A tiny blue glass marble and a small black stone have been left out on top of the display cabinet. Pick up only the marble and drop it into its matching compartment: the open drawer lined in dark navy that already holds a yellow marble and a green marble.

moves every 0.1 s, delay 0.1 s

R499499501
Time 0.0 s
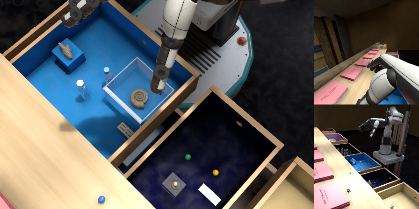C571 R483619313445567451422478559136t521485675i530648677m506649678r482650673l460647646e524585429

Ri499500500m500498500
Ri497500500m500473498r500485502l500497502
Ri494500500m501437479r501441491l502469509
Ri493500499m502423446r502417458l509424494
Rm503446439r503431425l510414454
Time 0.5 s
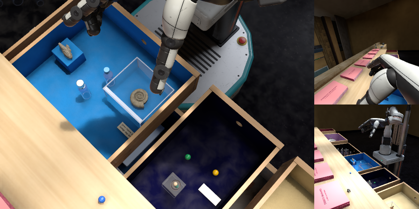C571 R483619313445567451422478559118t521484675i525648677m506599666r483607670l462626654e524585429

Rm502478458r502469435l506446436
Rl501487452
Rm500499491r501500492l499502479
Ri500501500m500500493r501500497l501502491
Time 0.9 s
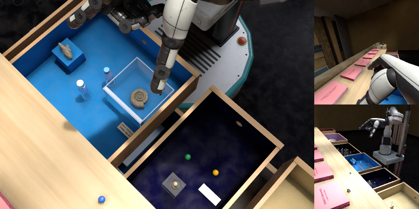C571 R483619313445567451422478559097t521484675i522643678m509562612r485557596l469555591e524585428

R499503500t500506501i500496500
R498508498t500511501i500490500l501500498
R497517493501498500500t500513501i500488500
R495525488503495500500t500513500i500489500
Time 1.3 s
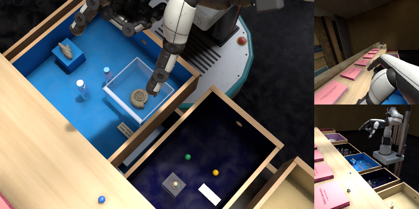C571 R482622311445567451422478558084t522493676i522635678m509562605r486557594l470555585e524585428

R493531486505493500500t499512500i499488500
R492533485506492499500t499512500i499488500
R492532485505491498500t500513500i500489500
R493531485505491498500t500512500i500489495
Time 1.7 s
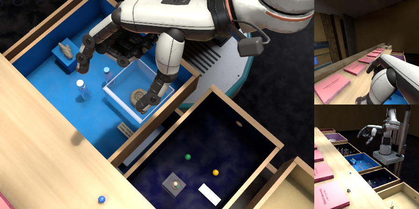C571 R480636304450572451416475548061t521509677i521620678m509562605r486557594l470555585e524585424

R493531486504491498500t501510499i500488488
R493529486504491497500t500509494i501488481
R493528487503492496500t500510486i502489484
R493527487503492495500t501508484i502490491
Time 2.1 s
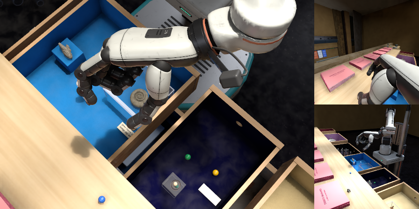C571 R477651297459577450410475535038t522523673i522603662m509562605r486557594l470555585e524586421

R494525487502492495500t500503492i501491498
R494524488502493495500t502505491
R494523488502494495500t502510494i501497500
R493522488501494495500t502511494
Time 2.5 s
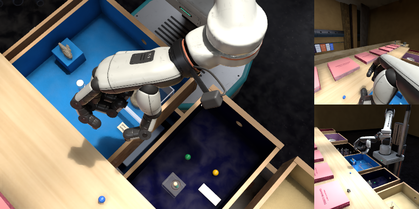C571 R475663291470581450405480525025t523532658i524593657m509562605r486557594l470555585e522587417

R493521489500494495500t499497502i500498499
R494520489500495495500t500501499i501493497m500500498r500501498l501500498
R495518489500495495500t500501499i499499499m500500501r499500500l501500500
R495518490500495495500t501505497i500498499m500500501
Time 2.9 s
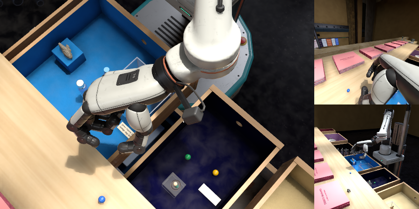C571 R473673285480584449402487517018t524536656i525589655m509562604r486557593l470555584e521588413

R494517491500496496500t501509497i501496498m500500497r500500497l500501498
R494515491500496496500t501503500i500502501m500501500r500500501l500500501
R495514491499497495500m500500501r500500501l500500501
R495513492499497496500i499504502m500500503
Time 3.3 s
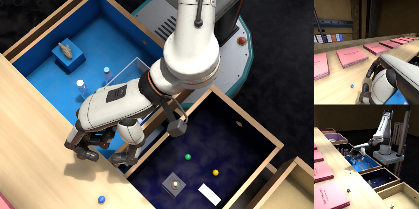C571 R471681280489585448401494511011t525543653i525589656m509562604r486557593l470556584e519590409

R496513492499497497500
R496511493499498497500
R497510493
R497509494500499499500
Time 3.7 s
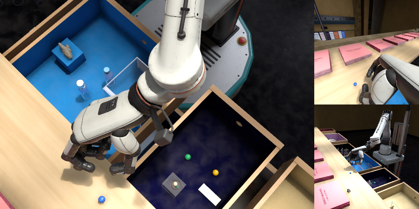C571 R470687276495585447400499507014t525542654i525592657m509561605r486557594l469556585e517591405

R497508494
R497507495
R498506495
R498505496
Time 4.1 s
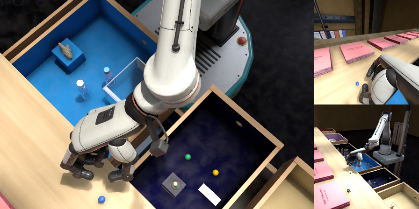C571 R469691273496585448400500507014t525542654i525592657m509561605r486557594l469556585e516593401

R498504497
R498503497
R499502498
R499501499
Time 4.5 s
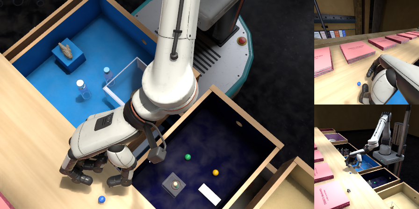C571 R468693270496585447400500507014t525542654i525592657m509561605r486557594l469556585e516595398

R499500500
hold
R500499501
hold
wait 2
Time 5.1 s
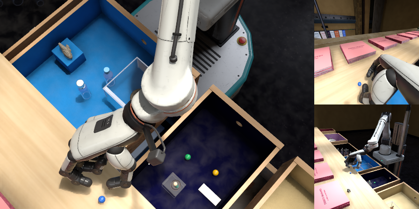C571 R467694270496585447400500507014t525542654i525592657m509561605r486557594l469556585e516595397

hold
R500497503
hold
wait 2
R500504498
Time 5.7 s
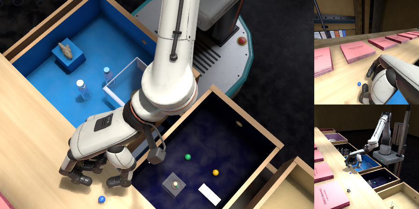C571 R467693270496585447400500507014t525542654i525592657m509561605r486557594l469556585e516595397

R500509494
R500513490
R500515489
R500514490
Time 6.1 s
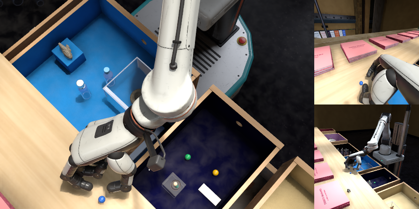C571 R467697267496585448400500507014t525542654i525592657m509561605r486557594l469556585e515597394

R500511492
R500507495
R500504497
R500502499
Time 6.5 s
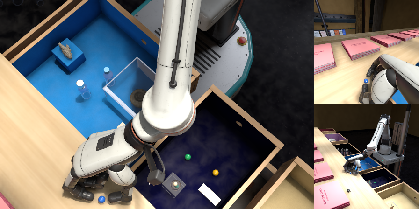C571 R467703263496585448400500507014t525542654i525592656m509561605r486557594l469556585e515601388

hold
Rt499499501
hold
Rt500504501i500498501
Rt499505501i500496501
Ri500495500
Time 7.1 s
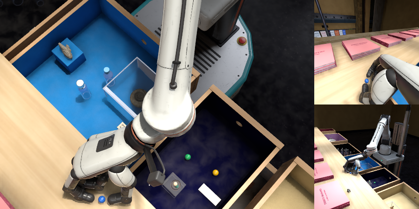C571 R467703262496585447400500507011t525543655i525591656m509561605r486557594l469556585e515601388

Rt499503500i500495500
Ri500495500
Rt499502500i500495500
Rt499503500i500495500
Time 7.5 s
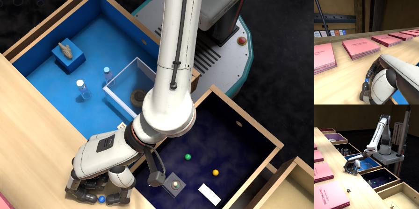C571 R468703262496585447400500507005t525547655i525585657m509561605r486557594l469556585e515601388

Rt499503500i500495500
Rt499500500i500499500
Rt499501499i500499499m500500499r500500499l501500499
Rt500503498i501497498m500500496r500500496l501500496
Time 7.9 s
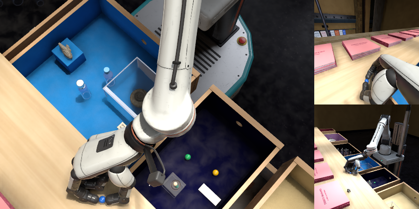C571 R468703262496585447400500507002t525548655i526582657m509561605r486557594l469556585e515601388

Rm500499495
Rm500500495r500500496l501501496
Ri500497499m500500495r500500496l501501496
hold
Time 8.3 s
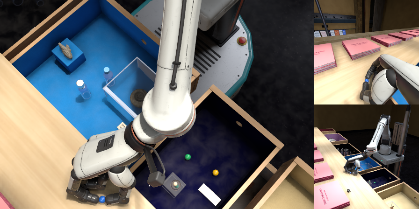C571 R468703262496585447400500507002t526548654i526581656m509561600r486557589l470556580e515601388

R499500502m500500496r500501496l500501497
R499498502m500500496r500501496l500501497
R500495502
R500490502m500501497r500502498l500501498
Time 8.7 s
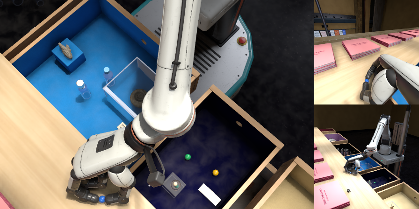C571 R467703262496585447400500507002t525548654i526581656m509561594r486557584l470558576e515601388

R500487501t499502500i500498500m500501500l501500500
R500484501t500502500m500501502r499501501l501500501
R500481501r499500502l501499502
R500480501m500500502
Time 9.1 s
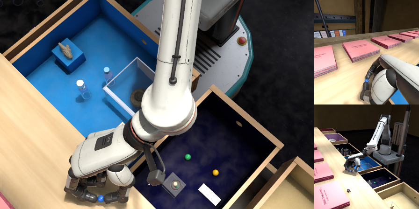C571 R467697262496585447400500507002t524548654i526581657m509562594r486559584l470558576e515600390

R500483502
R500490502
hold
hold
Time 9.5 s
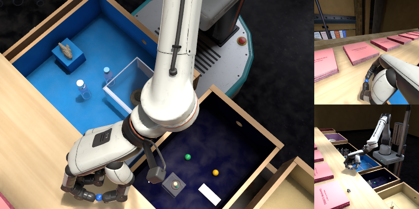C571 R467691263496585447400500507002t525548654i526581657m509562595r485559585l470557577e515598392

hold
hold
R504498503
R509498506
R517498509501498500500
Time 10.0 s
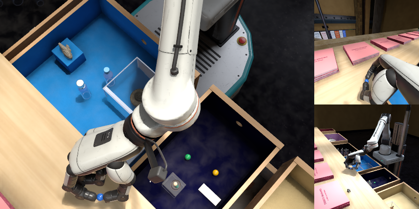C571 R469691263496585447400500507002t525548654i526581657m509562595r485559585l470557577e516598392

R525499513502495501500
R533498517504491502500
R538499520507487502500
R541501521508486502500
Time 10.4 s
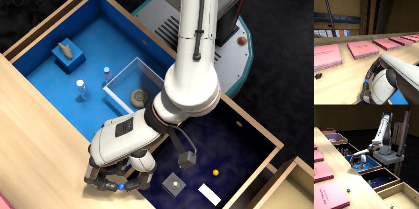C571 R481691269499587451400497497002t525548654i526581657m509562595r485559585l470557577e519595398

R542503521508485502500t501503499i501496498m500500501r500500501l500500501
R542504521509485502500
R541506521509485502500t501504499m500500499r500501499l500500499
R541509520508485502500m500501498r500501498
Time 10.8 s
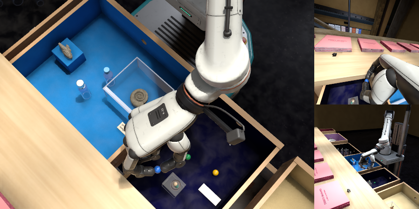C571 R500693278505593463404494474002t525548655i526581657m509562596r486559586l469557578e523591406

R541511520508484502500i500496498m500501497r500501497l501501498
R540514520509484502500l501501498
R538518519509485502500m500500498r500501498
R537523517508485502500
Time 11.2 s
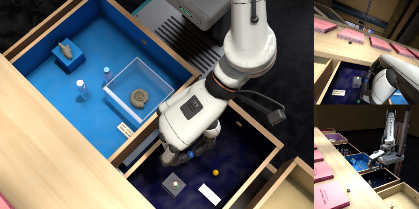C571 R518699288507597476412494452002t525549655i526581657m509563593r486560583l469558575e526589411

R534527515508485502500
R528533513508485502500
R523538511508486501500
R516539508506490500500
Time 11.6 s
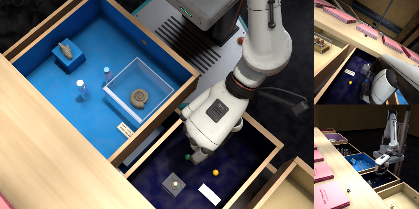C571 R532713294506599489425497434002t525549655i526581657m509563592r486560582l469558575e529590409

R509538505503494500500
R503534503
R500529502
R499522501
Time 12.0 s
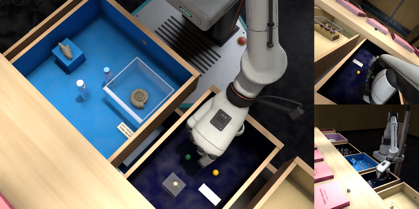C571 R536729296506600494431500428002t525549655i526581657m509563592r486560582l469558575e532594401

R499516500
R500510500
R500505500t500502499i500497498m500500501r500500501l500500501
R500501501m500500503r500499502l500499502
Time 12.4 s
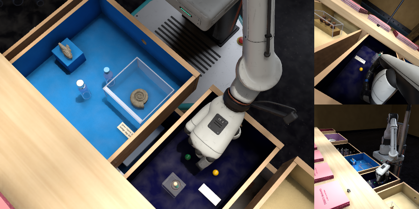C571 R536736296507600494431500428002t525549655i526581657m509563592r486560582l469558575e533597396

Rr500499503
Rt500503499i500497499m500500503l501499502
hold
hold
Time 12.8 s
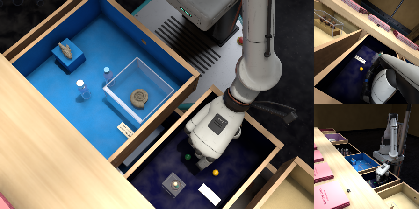C571 R536736296507600494431500428002t525548655i526581657m509563595r486559585l469557577e533597395

hold
R499500500
hold
hold
hold
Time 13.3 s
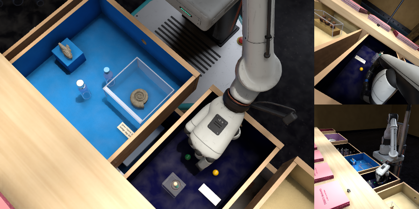C571 R536736296507600494431500428002t525548655i526581657m509563596r486559585l470557577e533597395

R500498501t500501499i500499499
R500496501t500501500i500499500
R499493501t500499500i500501500
R499490501t500498500i500502500
R500485501t500497500i500503500
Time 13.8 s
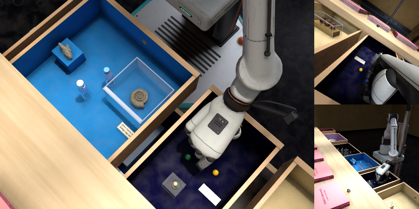C571 R536734296507600494431500428004t525548655i526582657m509563596r486559585l470557577e533596396

R500480501t500497500
R500474500t500492500i499509500m500500503r500500503l500500502
R499469501t499488500i498514499m500498505r500498504l501498504
R499462501t497485506i497517503m499499507r500497505l501498504
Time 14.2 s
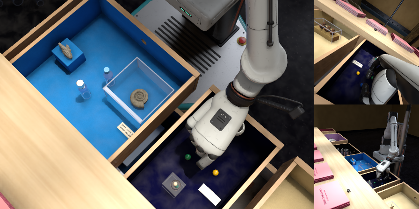C571 R536724296507600494431500428013t525541655i525589657m509563598r486559587l469557579e531593401

R499457501t495486514i497517513m499500506r500498504l501499504
R499454502t498486519i498515520r500500503
R498456502t500491515m500500502r500501502l500500502
R498461502i500503507r500501502
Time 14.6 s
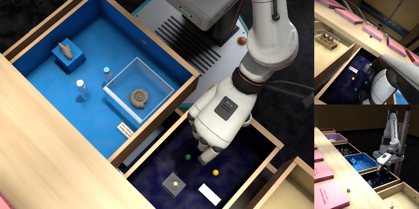C571 R535706296507600493431500428044t521522672i521612675m508562605r486557592l470555583e529589412

R498467502t500500502l500500501
R498477502
R498488502t500499500
R499495501t500499500
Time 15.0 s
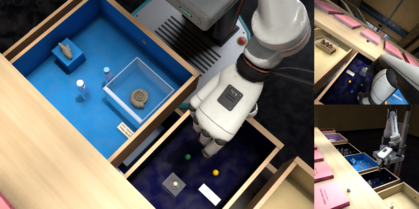C571 R535694297507600494431500428045t521521677i521613678m509562605r486557594l470555584e527587419

hold
hold
hold
hold
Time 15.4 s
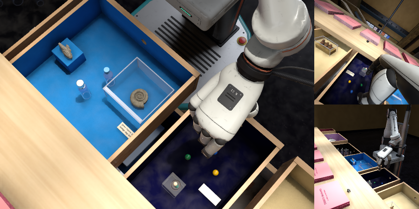C571 R535693297507600494431500428046t521520677i521613678m509562605r486557594l470555584e527587419

hold
hold
hold
hold
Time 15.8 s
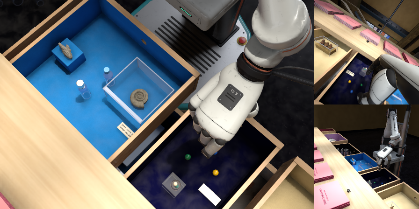C571 R535693297507600494431500428046t521520677i521613678m509562605r486557594l470555584e527587419

done
